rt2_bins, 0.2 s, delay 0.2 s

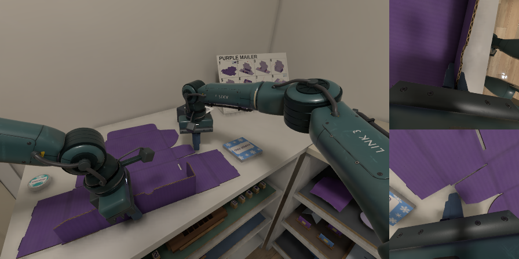R 598 -171 14, 0 -3 -100, 20 98 -3, 0. L 386 42 17, 5 -22 -97, -99 -13 -2, 3. Base. Camera 114 -25 394, 82 -23 -52, -27 -96 0

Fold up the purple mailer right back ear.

0 128 131 133 134 129 128 255 128 128 128 128 128 128 255 128 128 128
